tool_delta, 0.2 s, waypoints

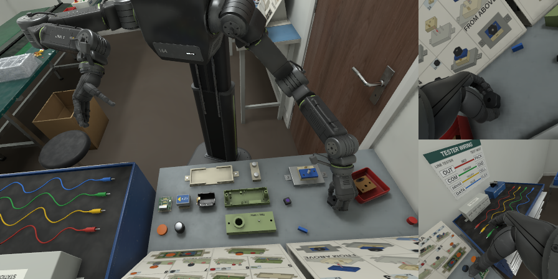R -366 373 450, 50 58 -65, -86 24 -44, 81, tips 13 -10 103, 18 89 104, 3 90 105, -11 90 102, -24 88 86. L 332 746 321, 0 100 0, -8 0 100, 31, tips 13 -17 104, 20 -61 105, 5 -61 105, -9 -34 53, -17 -33 48. Base. Camera 1563, -10 76 65, 99 13 0

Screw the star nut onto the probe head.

R500500500500500500500 L507516450500500500486t500488498i499508498m500507499r500500497l500500497 B500500500
